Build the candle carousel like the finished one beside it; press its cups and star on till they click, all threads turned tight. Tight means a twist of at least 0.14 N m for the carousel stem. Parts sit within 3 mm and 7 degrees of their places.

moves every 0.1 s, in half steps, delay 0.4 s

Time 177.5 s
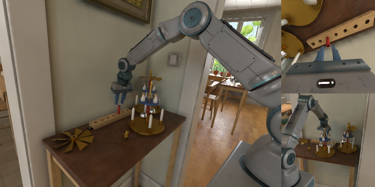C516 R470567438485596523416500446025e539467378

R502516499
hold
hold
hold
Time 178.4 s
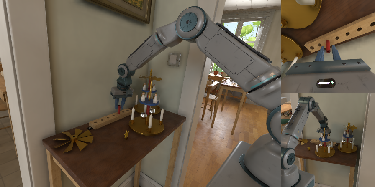C516 R470574438485596523416500446025e537470379

hold
R500474500
R500442500500498500500
R505404497501494502500
R514386493500488500500
R529380485500486500500
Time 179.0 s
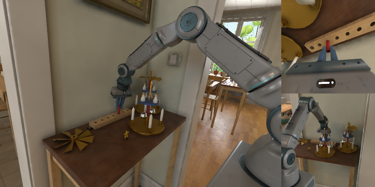C516 R470574438485596523416500446013e537470379

R546386478500486500500
R562394470500486500500
R575400464499484498500
R579406463499486498500
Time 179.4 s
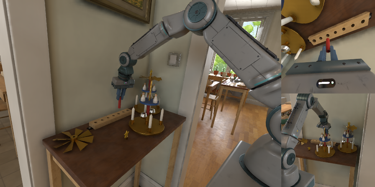C516 R471557437483596523419499442013e543462376

R581408462499486498500
R579408460499486498500
R579410460500486500500
R576420463500486500500
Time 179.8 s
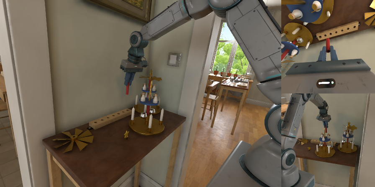C516 R482535432481596521425500434013e558448368

R573438465497484499500
R551474475497486499500
R528508488499490498500
R509518496
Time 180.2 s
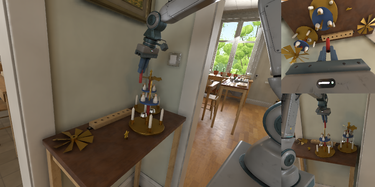C516 R498516424479596519432500427013e573438355

hold
hold
hold
hold
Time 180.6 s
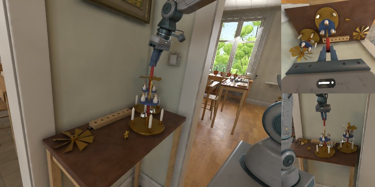C516 R509510419477596517439500421013e581434346

hold
hold
R501510502
R501520502
